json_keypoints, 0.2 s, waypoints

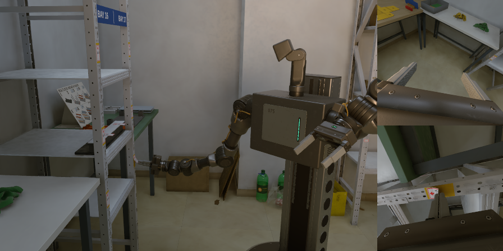R 345 -826 673, 71 -69 15, 10 -11 -99, 0. L 466 328 1053, 77 -28 -58, -34 -94 0, 110. Base. Camera 1327 806 1380, -62 -74 -25, -77 64 0
{"right": {"points": [260.7, -743.1, 655.5, 344.3, -825.3, 682.9, 346.3, -827.4, 663.0]}, "left": {"points": [374.4, 360.9, 1122.4, 444.2, 266.4, 1053.0, 488.5, 388.6, 1052.8]}, "base": [0.0, 0.0, 0.000]}

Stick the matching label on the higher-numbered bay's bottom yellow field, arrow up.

{"right": {"points": [269.2, -751.2, 669.6, 354.7, -835.5, 679.4, 354.7, -835.5, 659.4]}, "left": {"points": [374.2, 360.9, 1122.5, 444.0, 266.4, 1053.1, 488.3, 388.6, 1053.0]}, "base": [0.2, 0.0, 0.000]}
